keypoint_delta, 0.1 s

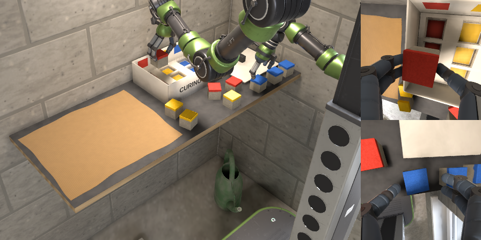R 335 933 1481, 2 94 35, 71 -26 65, 66, tips 0 -42 145, 12 41 146, -12 41 146. L -67 867 1475, -26 96 -10, 70 26 67, 45, tips 0 31 144, 12 -31 146, -12 -31 146. Base. Camera 1025, 1 63 78, 100 -1 0

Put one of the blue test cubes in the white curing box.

R500508500497500497503498503t500500500i500500500m500500500 L503512500489496493510504512t500468488i500526492m500526492 B500500500
